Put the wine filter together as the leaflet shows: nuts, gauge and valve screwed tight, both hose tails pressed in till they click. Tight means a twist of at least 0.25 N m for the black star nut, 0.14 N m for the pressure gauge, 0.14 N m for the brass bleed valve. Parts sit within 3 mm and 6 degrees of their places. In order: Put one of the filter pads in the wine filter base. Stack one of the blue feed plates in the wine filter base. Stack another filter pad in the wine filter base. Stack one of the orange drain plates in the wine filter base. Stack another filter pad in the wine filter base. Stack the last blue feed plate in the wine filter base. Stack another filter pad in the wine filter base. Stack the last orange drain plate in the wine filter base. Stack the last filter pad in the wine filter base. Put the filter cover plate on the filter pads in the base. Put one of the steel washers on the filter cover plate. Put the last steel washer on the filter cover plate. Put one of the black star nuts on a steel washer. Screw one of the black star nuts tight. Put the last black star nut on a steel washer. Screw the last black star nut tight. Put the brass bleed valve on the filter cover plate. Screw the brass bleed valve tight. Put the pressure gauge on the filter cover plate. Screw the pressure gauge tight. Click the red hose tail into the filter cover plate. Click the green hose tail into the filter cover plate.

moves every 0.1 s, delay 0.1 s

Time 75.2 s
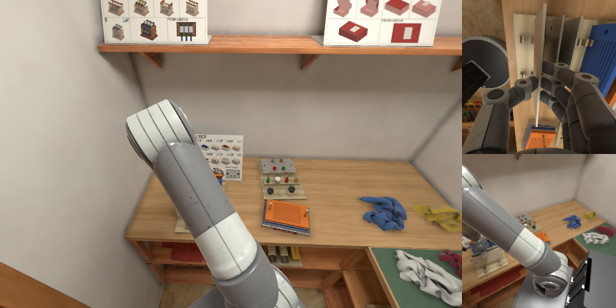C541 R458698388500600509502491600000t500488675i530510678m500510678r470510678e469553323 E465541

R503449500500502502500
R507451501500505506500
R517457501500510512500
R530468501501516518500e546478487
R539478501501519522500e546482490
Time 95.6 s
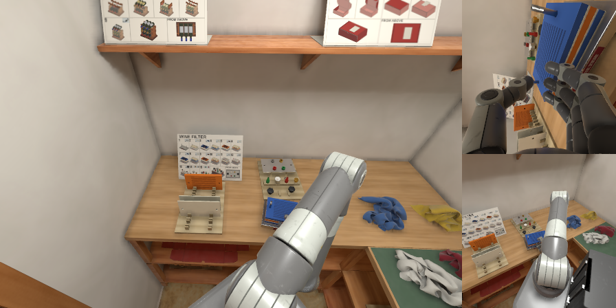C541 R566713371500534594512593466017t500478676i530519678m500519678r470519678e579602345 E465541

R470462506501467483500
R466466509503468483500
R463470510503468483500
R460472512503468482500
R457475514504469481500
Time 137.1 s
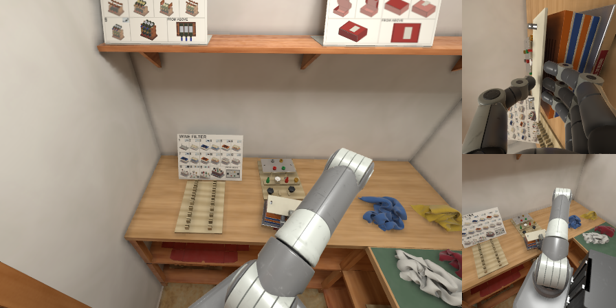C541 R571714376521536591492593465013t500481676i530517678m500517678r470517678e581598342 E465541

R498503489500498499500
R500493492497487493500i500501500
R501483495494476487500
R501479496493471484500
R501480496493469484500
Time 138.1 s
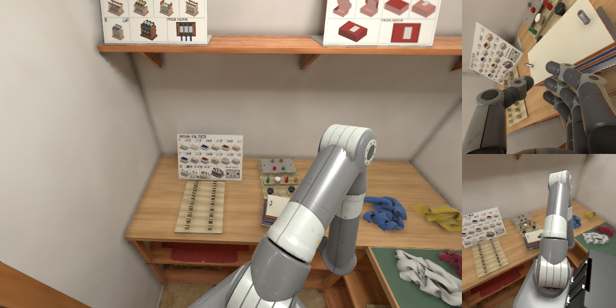C541 R570703369471554579557576469017t500479676i530520678m500519678r470519678e568573340 E465541

R495490496495469484500
R494492495495470483500
R493493495495470483500
R492495495495469483500
R491497495496469482500
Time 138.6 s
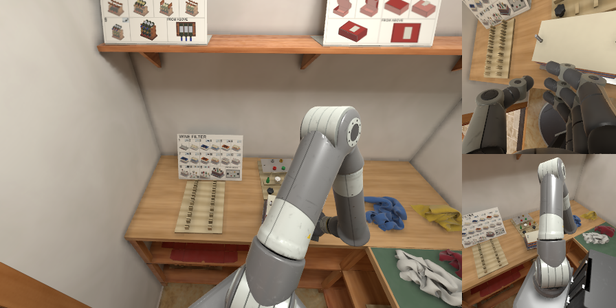C541 R566698365453572550586551506017t500479676i530520678m500519678r470519678e554561339 E465541

R490498495496470481500
R489499494496471481500
R489500494496471481500
R489501495496471480500
R490502495496471479500
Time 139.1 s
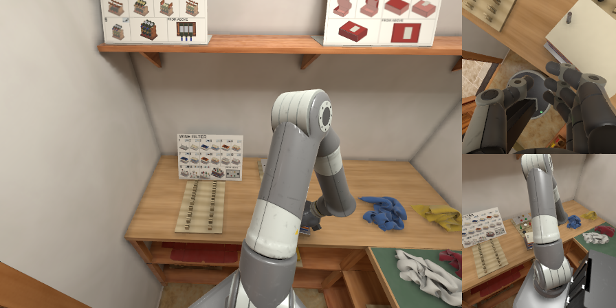C541 R561698361462590519582523552017t500479676i530520678m500519678r470519678e535552339 E465541

R490502496496471478500
R491501496496472478500
R492501497496475479500
R495500499498485487500
R498500500499494495500
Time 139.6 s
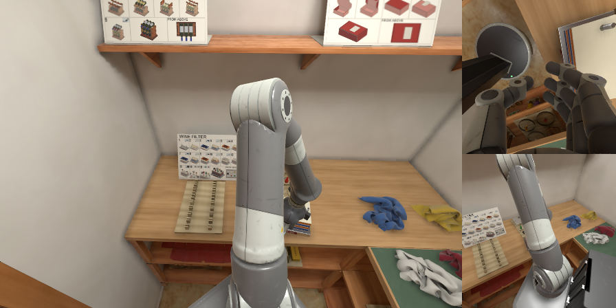C541 R558699358492600502552503585017t500479676i530520678m500519678r470519678e513546335 E465541

hold
hold
hold
hold
hold
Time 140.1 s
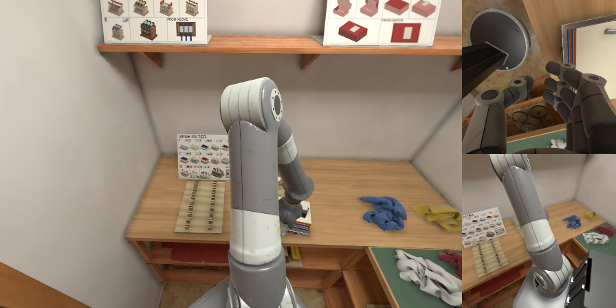C541 R557699357500600500544500590017t500479676i530520678m500519678r470519678e511546334 E465541

R499501500
hold
hold
hold
hold
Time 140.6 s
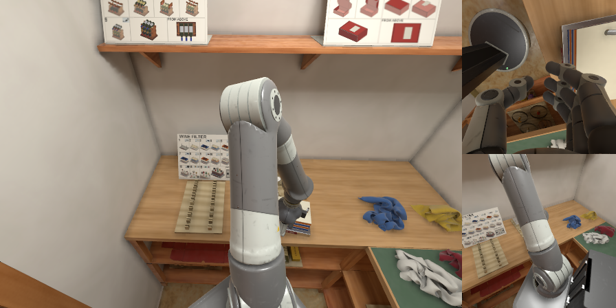C541 R557699357500600500544500590017t500479676i530520678m500519678r470519678e510546334 E465541

B498500497
B493500489
R501500499 B485500477
B477501464
B469501452
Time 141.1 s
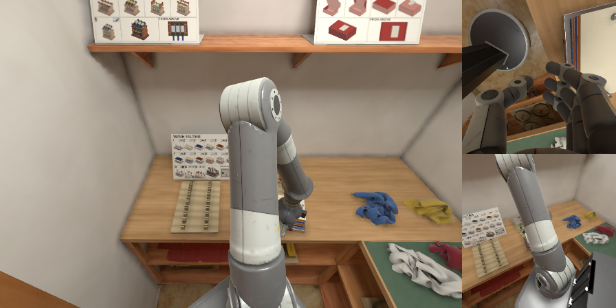C542 R557700357500600500544500590017t500479676i530520678m500519678r470519678e511546334 E465541

R502499499 B463502444
R501499499500501500500 B458502436
B454503431
R500500499 B452503427
B450504425
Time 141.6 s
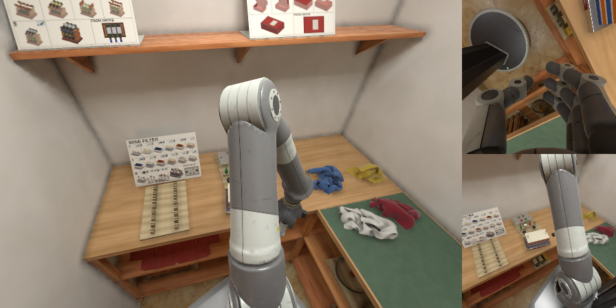C541 R557700357500600500545500589017t500479676i530520678m500519678r470519678e506546336 E465541

B450504425
B451503428
B454503433
B458503436
B463502444
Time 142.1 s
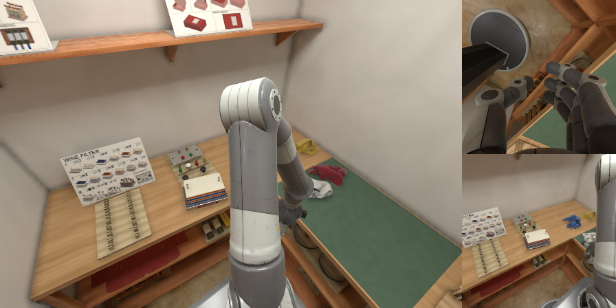C541 R557699357500600500545500589017t500479676i530520678m500519678r470519678e507546336 E465541

B469502455
B476501465
R498500501 B484501477
B492501488
B501501496
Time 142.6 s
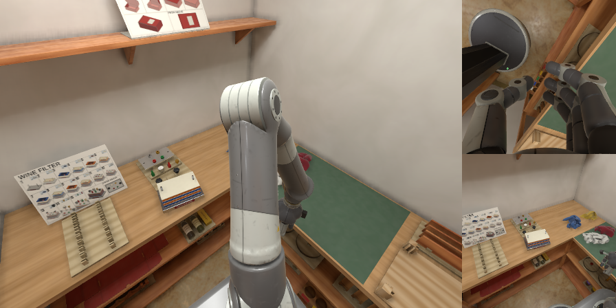C541 R557699357500600500545500589017t500479676i530520678m500519678r470519678e509546335 E465541

B511501498
B521501495
B532500491
B541500488
B549500488
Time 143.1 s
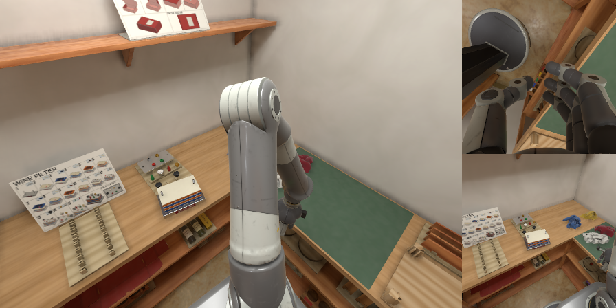C541 R557699358500600500545500589017t500479676i530520678m500519678r470519678e511546333 E465541

B555500487
B561499486
B564499485
B566499486
B565499486
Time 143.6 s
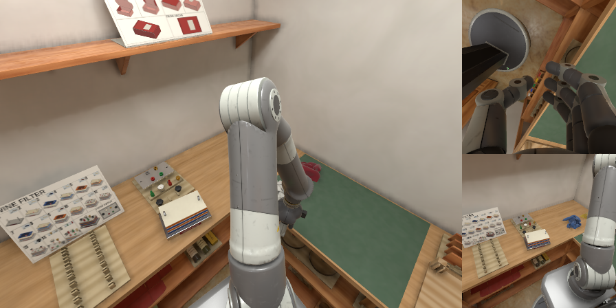C541 R557699357500600500545500589017t500479676i530520678m500519678r470519678e512546331 E465541

B564499486
B560499487
R500500500 B555499489
B548499491
B540500493
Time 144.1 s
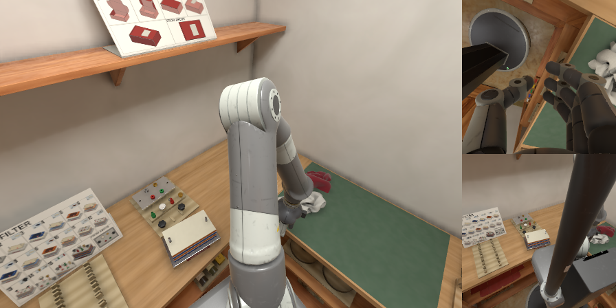C541 R557700357500600500545500589017t500479676i530520678m500519678r470519678e511546332 E465541

B530500495
B520500495
B510500498
hold
hold
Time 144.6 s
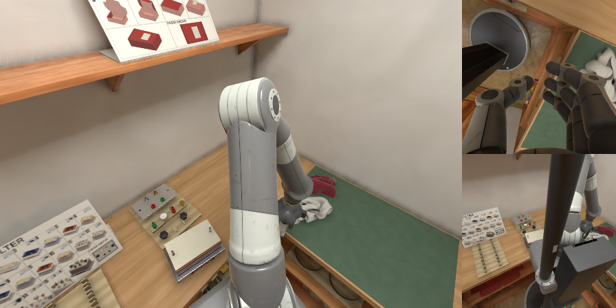C541 R557700357500600500545500589017t500479676i530520678m500519678r470519678e510546334 E465541

hold
hold
hold
hold
hold
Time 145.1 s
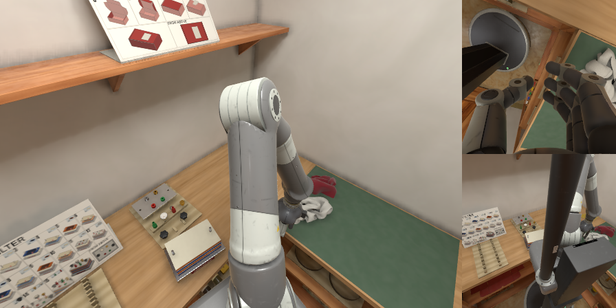C541 R557699357500600500545500589017t500479676i530520678m500519678r470519678e510546334 E465541

R500502500
R500508500e500508500
R500515500e499515499
R500520500e500520500
R500524500e502522503
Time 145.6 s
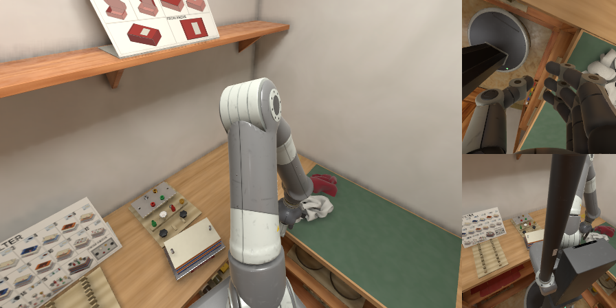C541 R557700357500600500545500589017t500479676i530520678m500519678r470519678e510545335 E465541

R500524500e502522503
R500521500e501520500
R500519500e500519499
R500519500e500519499
R500520500e500520500
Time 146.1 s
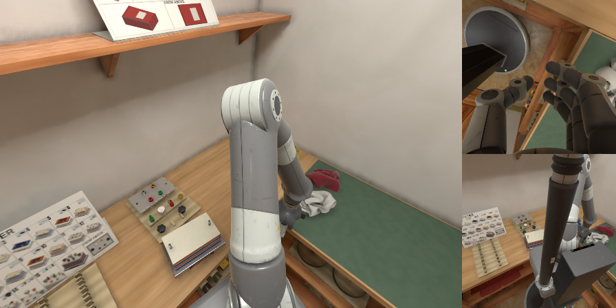C541 R557701357500600500545500589017t500479676i530520678m500519678r470519678e511547336 E465541

R500520500e500520500
R500520500e500520500
R500520500e500520500
R500519500e499519499
R500517500e499518498
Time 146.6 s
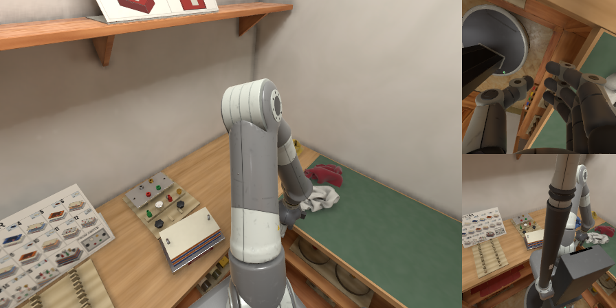C541 R557701357500600500545500589017t500479676i530520678m500519678r470519678e511546336 E465541

R500513499e497516495
R500507499e497510496
Re499503499
hold
hold
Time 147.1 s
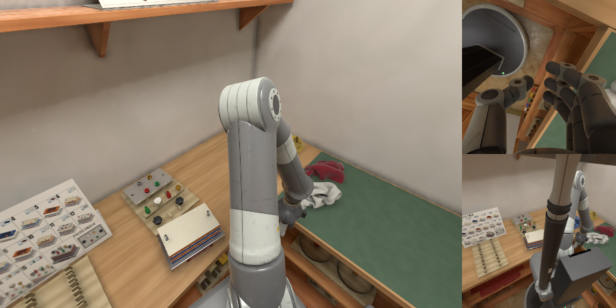C541 R557699357500600500545500589017t500479676i530520678m500519678r470519678e510546334 E465541

hold
R497498501500498500500t500499500r500501500
R484486508498490501500t500491500i500509500m500509500r500509500
R470474514496483501500t500483500i500517500m500517500r500517500
R460473517496482501500t500476499i500519500m500523500r500518500
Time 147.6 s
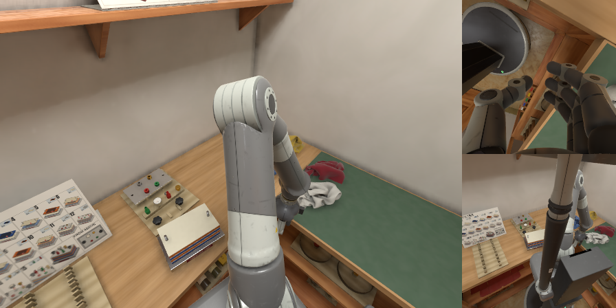C541 R552695359499600498536502593026t500474676i530524678m500524678r470524678e507545332 E465541

R455478518496485501500t500473500i500522501m500526501r500521501
R454482519497487501500t500471500i500525501m500526501r500525501
R453484520498489501500t500474500i500530500m500528500r500530500
R452486519498490501500t500473499i500530499m500523499r500531499
R452487519499490502500t500475499i500524499m500519499r500525499
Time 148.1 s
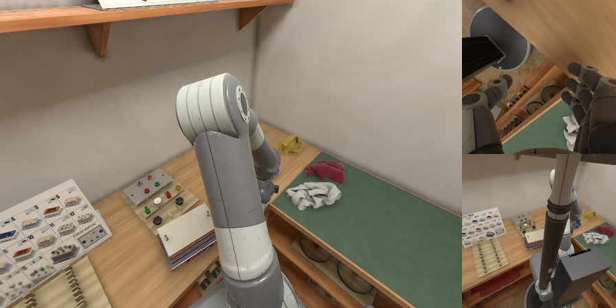C541 R530685368499600493512507599095t500440677i530557679m500559679r470557680e494540321 E465541

R452488519499491502500i500516499m500513500r500517499e482501492
R452489519499492501500m500511499e481504494
R451491519499492501500e484504496
R451491518499492502500t500497500m500503500e485505498
R452491519500492502500
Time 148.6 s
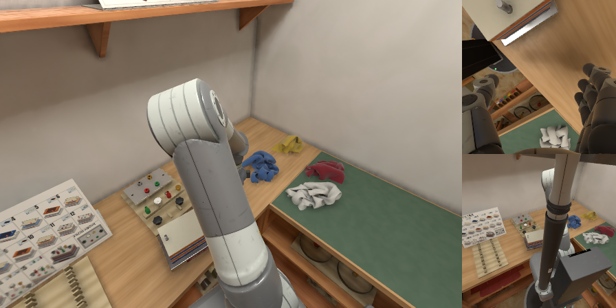C541 R501677380499600491493509599143t500416676i530583678m500583678r470583678e484541316 E465541

R452492519500492501500
R451493518500493501500
R451494518500493502500
R452494519500492501500
R452494519501492501500
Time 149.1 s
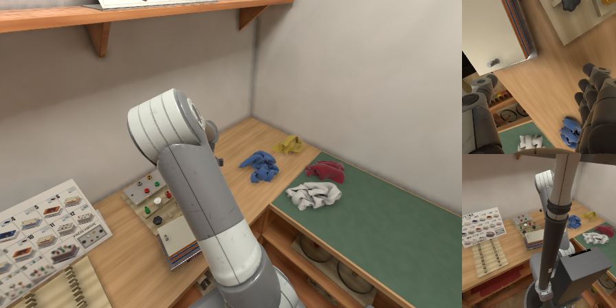C541 R476674389499599490480509597146t500414676i530583678m500583678r470583678e475545317 E465541

R450496518501493502500
R451496518501493502500
R451497518501492501500e481518508
R451497518501492501500e480520509
R451499518501492501500e483522510
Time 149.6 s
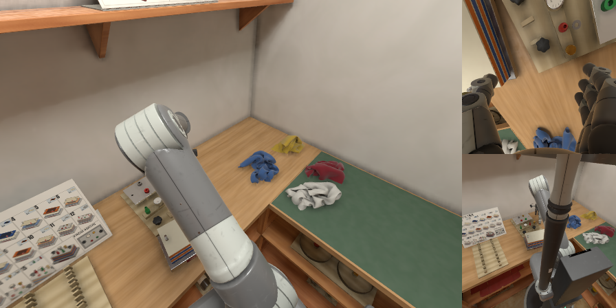C541 R445671400499600491464508593146t500414676i530583678m500583678r470583678e465554321 E465541

R451499518502492501500e484524512
R451501518502492502500e484525513
R450502518502491502500
R451504518502490501500
R452506517502490501500
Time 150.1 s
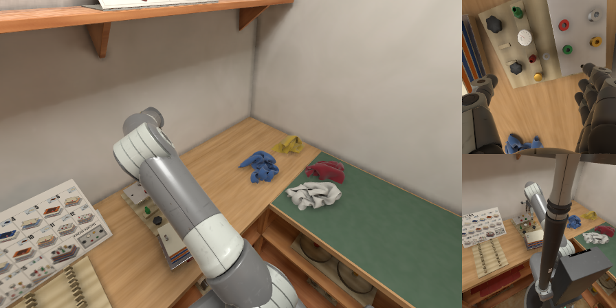C541 R418671410499600493449506586146t500414676i530583678m500583678r470583678e456569328 E465541

R455509516503490501500
R457511515503489501500
R461516513504487501500
R466524511504486501500
R475529508504488501500
